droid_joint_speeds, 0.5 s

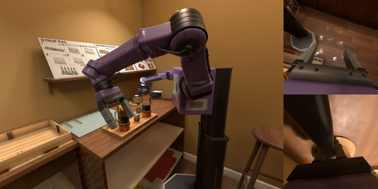R joints 88 89 78 74 -48 -88 -51, 434 -611 32, 11 19 -98, -85 53 1, 28. L joints 160 47 14 104 -5 -132 46, 372 403 235, -51 22 -83, 40 92 0, 88. Torso joints 754. Base. Camera 241 820 428, 13 -96 -23, -99 -12 -4

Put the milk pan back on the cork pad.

[0.00, -0.01, 0.00, 0.00, -0.01, 0.00, 0.01, 0.34, 0.00, 0.00, 0.00, 0.00, 0.00, 0.00, 0.00, 0.06, 0.000, 0.000, 0.000, 0.000]
